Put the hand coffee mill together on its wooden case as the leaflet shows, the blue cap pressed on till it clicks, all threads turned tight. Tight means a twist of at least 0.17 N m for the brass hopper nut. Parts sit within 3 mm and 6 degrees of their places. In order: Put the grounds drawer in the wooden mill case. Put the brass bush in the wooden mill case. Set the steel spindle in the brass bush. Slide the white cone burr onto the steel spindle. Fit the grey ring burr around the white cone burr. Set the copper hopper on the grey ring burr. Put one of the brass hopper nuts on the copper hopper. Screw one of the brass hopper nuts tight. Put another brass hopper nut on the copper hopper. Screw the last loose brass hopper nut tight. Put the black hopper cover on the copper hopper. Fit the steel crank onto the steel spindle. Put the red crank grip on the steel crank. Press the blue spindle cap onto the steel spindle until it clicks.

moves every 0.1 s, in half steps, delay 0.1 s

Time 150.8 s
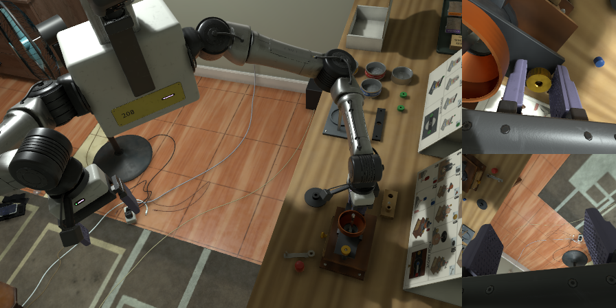C551 R429660338525596491413518454094e343648352 L561773402498600496476503597029e554712484

L500500500506380501500
L500500500508380499500
L498500500506406499500
L500500502504450501500
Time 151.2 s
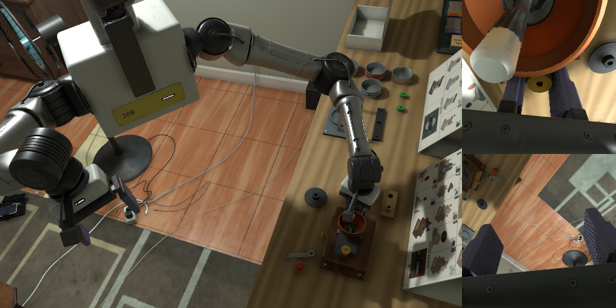C551 R429660338525596491413518454094e343648352 L561773402499600499414500551029e553714483

hold
L500500500500498500500
hold
L500500500
